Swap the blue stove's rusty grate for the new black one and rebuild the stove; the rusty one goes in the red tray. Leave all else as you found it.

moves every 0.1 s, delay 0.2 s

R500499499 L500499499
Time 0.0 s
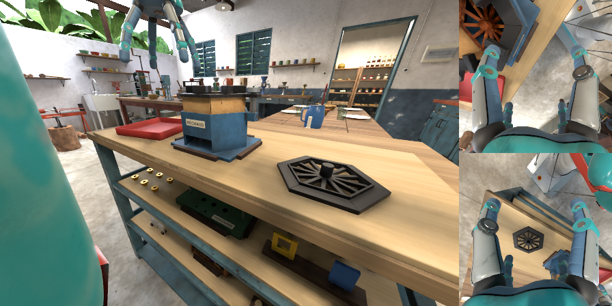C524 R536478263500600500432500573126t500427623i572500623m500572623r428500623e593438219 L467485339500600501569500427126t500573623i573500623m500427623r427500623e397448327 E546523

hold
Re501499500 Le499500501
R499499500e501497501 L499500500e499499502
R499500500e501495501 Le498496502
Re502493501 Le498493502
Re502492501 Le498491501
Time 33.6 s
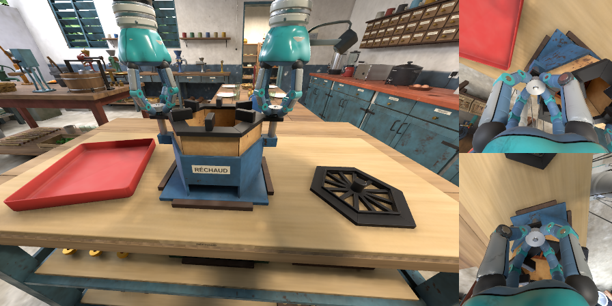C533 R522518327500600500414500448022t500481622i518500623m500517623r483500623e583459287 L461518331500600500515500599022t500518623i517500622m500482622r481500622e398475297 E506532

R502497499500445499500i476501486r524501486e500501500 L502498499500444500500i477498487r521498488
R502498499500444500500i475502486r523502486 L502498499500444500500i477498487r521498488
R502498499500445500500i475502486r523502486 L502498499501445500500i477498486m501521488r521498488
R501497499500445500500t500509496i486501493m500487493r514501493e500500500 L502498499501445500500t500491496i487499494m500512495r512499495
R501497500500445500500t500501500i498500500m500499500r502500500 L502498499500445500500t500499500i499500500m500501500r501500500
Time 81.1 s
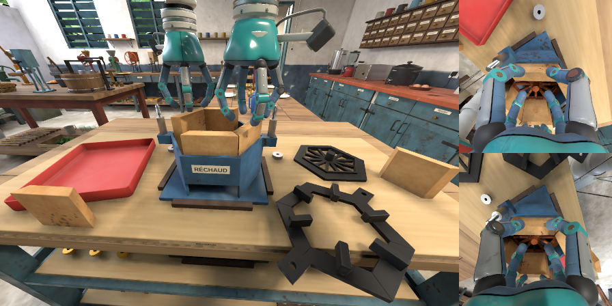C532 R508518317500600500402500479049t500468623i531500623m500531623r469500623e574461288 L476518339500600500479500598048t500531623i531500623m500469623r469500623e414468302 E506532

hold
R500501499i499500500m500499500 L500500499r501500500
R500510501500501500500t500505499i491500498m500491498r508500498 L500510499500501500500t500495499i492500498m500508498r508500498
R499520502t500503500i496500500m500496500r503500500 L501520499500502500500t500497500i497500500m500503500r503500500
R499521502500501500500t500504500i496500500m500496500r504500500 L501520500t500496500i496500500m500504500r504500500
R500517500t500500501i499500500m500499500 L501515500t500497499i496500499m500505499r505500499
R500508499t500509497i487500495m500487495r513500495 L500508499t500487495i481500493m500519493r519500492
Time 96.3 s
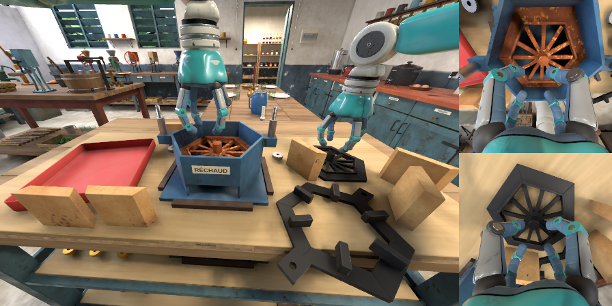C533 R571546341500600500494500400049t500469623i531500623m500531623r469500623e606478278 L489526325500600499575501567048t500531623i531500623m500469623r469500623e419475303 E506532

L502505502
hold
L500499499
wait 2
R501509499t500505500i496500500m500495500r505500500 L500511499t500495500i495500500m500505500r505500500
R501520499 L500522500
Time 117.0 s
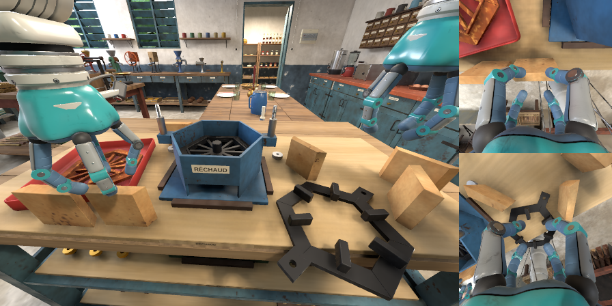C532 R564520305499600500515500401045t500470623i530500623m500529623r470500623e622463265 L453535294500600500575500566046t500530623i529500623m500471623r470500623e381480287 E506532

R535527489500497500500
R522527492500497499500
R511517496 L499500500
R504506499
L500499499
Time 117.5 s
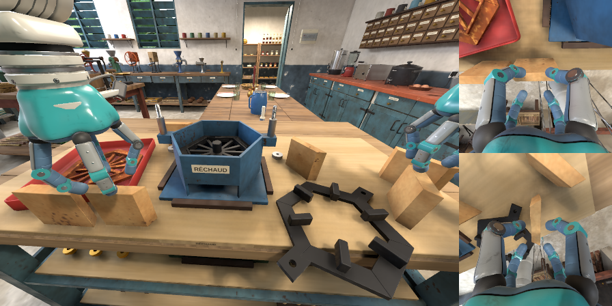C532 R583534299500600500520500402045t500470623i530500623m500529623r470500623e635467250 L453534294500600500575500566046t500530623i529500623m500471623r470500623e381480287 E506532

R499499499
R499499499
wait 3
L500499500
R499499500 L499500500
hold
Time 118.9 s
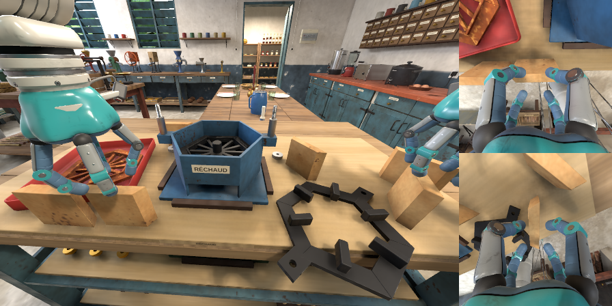C532 R584536299500600501520501402045t500470623i530500623m500529623r470500623e635468250 L453535294500600500575500566046t500530623i529500623m500471623r470500623e381480286 E506532

R499515500 L501516498t500489496i484500494m500517494r517500494
R499508499t500505498i492500498m500492498r508500498 L501509498t500499500i498500500m500503500r503500500
Rt500501500i499500500m500499500r501500500 Lt500491497i487500495m500513495r513500495
Rt500507498i490500497m500490497r509500497 Lt500492497i486500495m500513495r512500495
Rt500512496i483500493m500483493r517500493 Lt500488495i483500492m500517492r516500492
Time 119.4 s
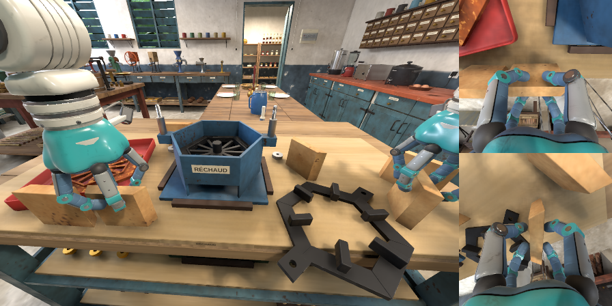C532 R583545300500600500521500402035t500475622i524500622m500524622r476500622e634472251 L453545294500600500573500568031t500524621i522500621m500479621r479500621e381485286 E506532

Rt500519491i474500486m500474486r526500486 Lt500483491i475500485m500525485r523500486
Lt500482491i473500484m500526484r524500485
Li473500483m500526483r524500485
Ri478500487m500478487
Rt500515492m500477487r523500487
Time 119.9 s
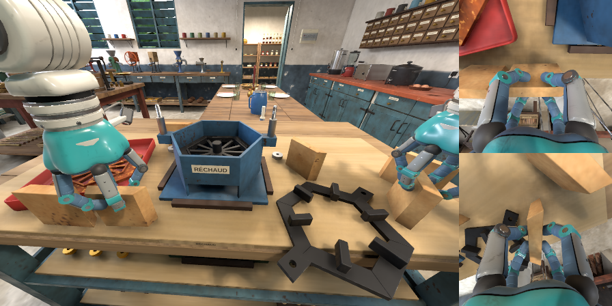C532 R583545300500600500521500402025t500481621i519500621m500519621r481500620e634472251 L453545294500600500573500568025t500520621i520500621m500482621r482500620e381485286 E506532

R500497499i477500486m500477486r524500486 L499498499
R500492499t500516491i476500485m500476485 L499492499
R500485499r525500485 L499486499
R500479499t500517490i475500484m500475484 L500479500
R500475499m500474484r526500484 L500475500
R500476500 L500475499
R500479500 L500480499
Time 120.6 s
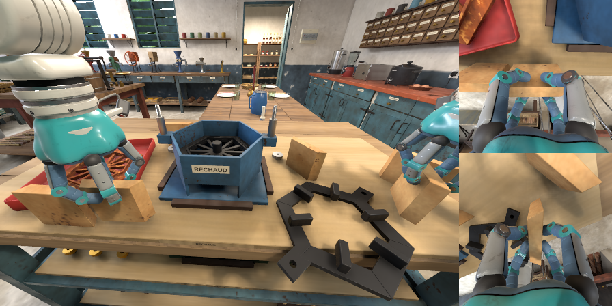C532 R583540300500600501521500402024t500481621i519500621m500519621r481500620e634469251 L453540294500600500573500568025t500520621i520500621m500482621r482500620e381483286 E506532

R500487498 L500488499
L500494499
hold
hold
R492490500500504500500 L501486501
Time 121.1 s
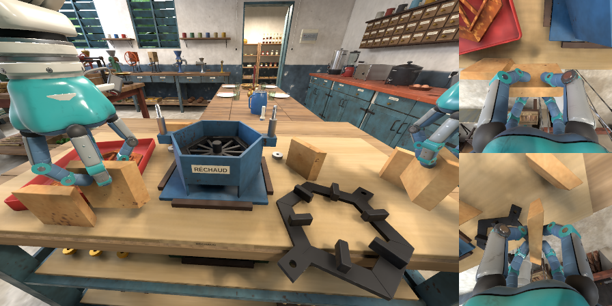C532 R583532300500600500521500402024t500481621i519500621m500519621r481500620e635466250 L453532294500600500573500568025t500520621i520500621m500482621r482500620e381478287 E506532

R482481501500508500500 L504473504
R470477503500511500500 L509463512
R461477504500514500500 L514458519
R455479504500515500500 L519459525
R453481505500516500500e473494531 L522462528i473499483m501526483r524499485
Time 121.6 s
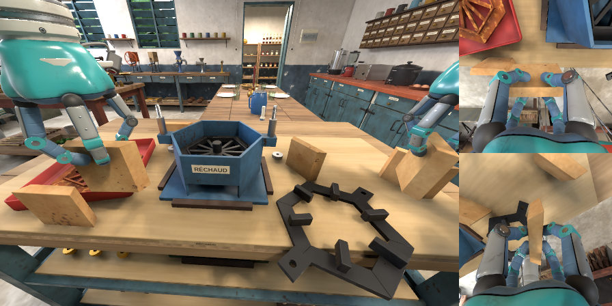C532 R576526301500600500511500401024t500481621i519500621m500519621r481500620e631464255 L455523297500600500573500568025t500520621i520500621m500482621r482500620e383473289 E506532

R452482504500516501500e470493530 L524466531i473499483m501526483r524499485
R451483504500516501500e467494529 L526469534i473499483m501526483r524499485
R452484504500516500500 L528474535501500501500i473499483m501526483r524498485e536479514
R451484504501516500500 L529476537i473498483m501526483r524498485e536474511
R451485504501515500500 L529480538i473498483m501526483r524498485e539482510
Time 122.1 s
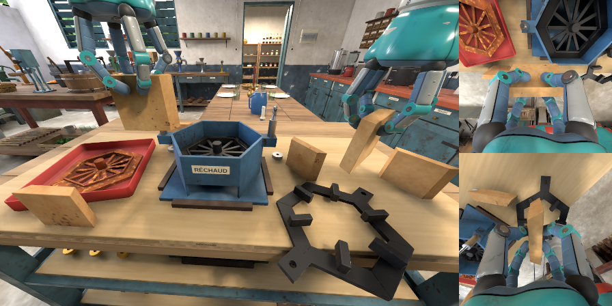C532 R550517303499600500482500402024t500481621i519500621m500519621r481500620e616462272 L467504312500600499573500568025t500520621i520500621m500482621r482500620e398464297 E506532

R451487504500515500500 L530485539i473498483m501526483r524498485e542491509
R451487504500516500500 L531493540i473498483m501526483r524498486
R451488504500516501500 L530502539i473498483m501526483r524498486
R451489504501516501500 L526516534501501500500i473498483m501526483r524498486
R451491504501516500500 L522527528i473498483m501526483r524498485
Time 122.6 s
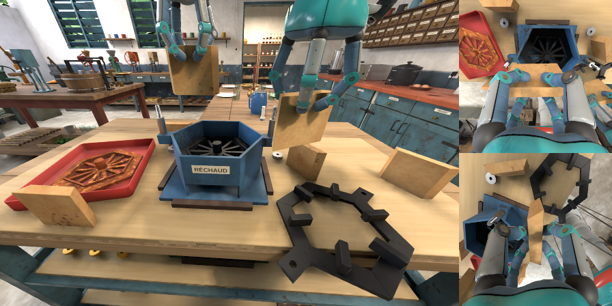C533 R523510306500600500453500411024t500481621i519500621m500519621r481500620e592458284 L484495334500600499573501568025t500520621i520500621m500482621r482500620e421456302 E506532

R450493504500515500500 L512533516i473498483m501526483r524498485
R452497503500515500500 L504532506i473498483m501526483r524498485
R464506502501512500500 L500521500i473498483m501526483r524498485
R479514500501508500500e481505499 L500508499i473498483m501526483r524498485
R492511500500504501500 L501501499i473498483m501526483r524498485
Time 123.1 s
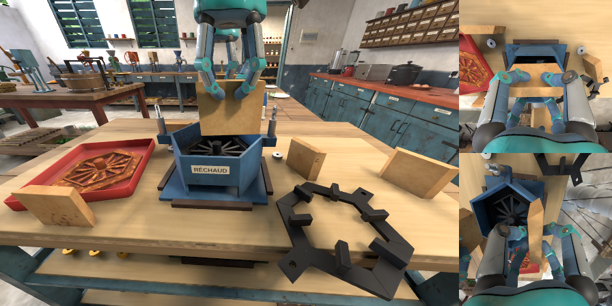C533 R496508309500600500430500429024t500481621i519500621m500519621r481500620e566457288 L493510346500600499574501567025t500520621i520500621m500482621r482500620e436463303 E506532

R497504500 Li473498483m501526483r524498485
R498500499 L500498499i473498483m501526483r524498485
Rt500516491i474501484m500474483r526501484 Li473498483m501526483r524497485
L500498498i472497483m501526483r524497485
R500498499 Li472497483m501526483r524497485
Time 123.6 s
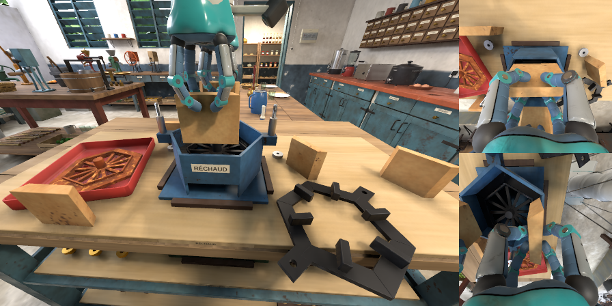C533 R490512310500600500424500435024t500481621i519500621m500519621r481500620e560458288 L493512347500600500574500567025t500520621i520500621m500482621r482500620e436464303 E506532

Li472497483m501526483r524497485
Li472497482m501526483r524497485
Ri475501484r526501484 Li472497482m501526483r524497485
Ri475501484r526501484 Li472497482m501526483r524497485
R500503498i475501484r526501484 L500502499t500484491i472497482m502526483r524497485
R499512497i475501484r526501484 L499511498500502500500i472497482m502526483r524497485
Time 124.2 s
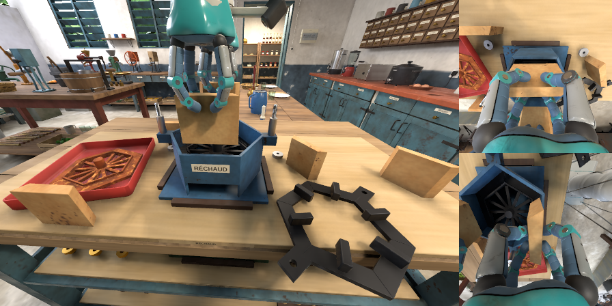C533 R490512310500600500424500434024t500481621i519500621m500519621r481500620e560458288 L493512347500600500574500567025t500520621i520500621m500482621r482500620e436464303 E506532

R499519496i475501484r526501484 L499517499i472497482m502526482r524497485
R500520495i475501484r526501484 L500518502i472497482m502526482r524497485
R500518496i475501484r526501484 L501517502i472497482m502526482r524497485
R500516497i475501484r526501484 L500516500i472497482m502526482r524497485
R500513498i475501484r526501484 L499513499i472497482m502526482r524497485
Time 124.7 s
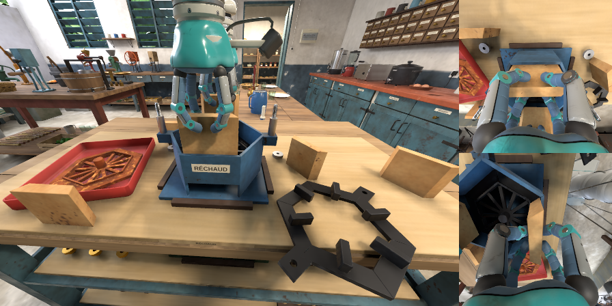C533 R490521309500600500425500434024t500481621i519500621m500519621r481500620e560463289 L493520348500600500575500566025t500520621i520500621m500482621r482500620e436468303 E506532

R500510498i475501484r526501484 L500510499i472497482m502527482r524497485
R500506498i475501484m499474482r526501483 L500505498i472497482m502527482r524497485
Ri475502484m499474482r526501483 L500501498501501500500i472497481m502527482r524497485
Ri475502484m499474482r526502483 Li472497481m502527482r523497485
Ri475502484m499474482r526502483 L500498499500500500500i472497481m502527482r523497485
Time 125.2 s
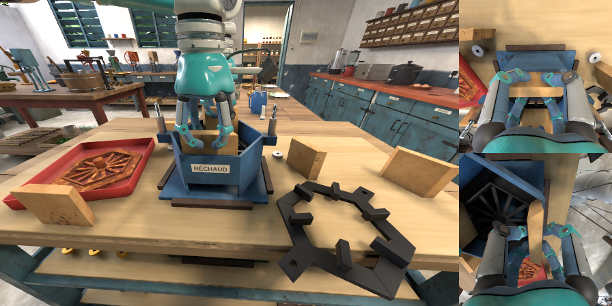C533 R490527309499600500424500435024t500481621i519500621m500519621r481500620e560467289 L493527348500600500575500566025t500520621i520500621m500482621r482500620e436472303 E506532

Ri475502484m499474482r526502483 Li472497481m502527482r523497485
Ri475502484m499474482r526502483 Li472497481m502527482r523497485
R499500498t500508496i486501493m500486492r514501493 L500499498t500492496i484498492m501515492r513498494
Rt500499500i499500500m500499500r501500500 Lt500499500i499500500m500501500r501500500
Rt500499500i501500500m500501500r499500500 L500499499t500501500i501500500m500499500r499500500
Rt500498500i503500500m500503500r497500500 Lt500503500i503500500m500497500r497500500
